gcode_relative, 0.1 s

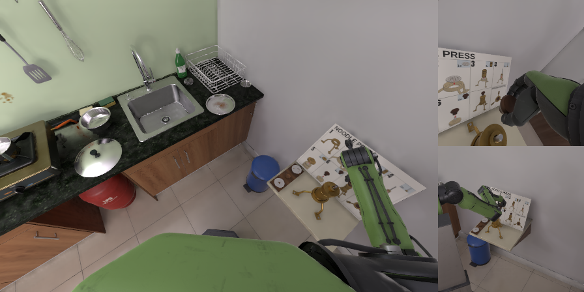R 393 -534 282, 5 -10 -99, -22 -97 9, 40, tips 15 19 125, 24 74 125, 7 74 125, -10 43 56. Base. Camera 120 5 919, 53 4 -84, 7 -100 0

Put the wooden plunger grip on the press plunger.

G91 G1 X-1.3 Y12.6 Z-0.9 A1.2 B0.4 C-1.8 S24.9
